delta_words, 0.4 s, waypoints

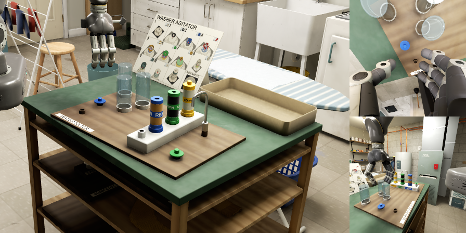R -253 549 1701, 1 100 -1, 38 -1 -92, 52, tips 0 -39 176, 30 37 178, 0 36 178, -30 36 178. Base. Camera 754, 2 41 91, 100 -5 0

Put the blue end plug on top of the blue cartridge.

R left 14 down 134 away 7 cw 1 open 1t500500500i500500500m500500500r500500500 B500500500
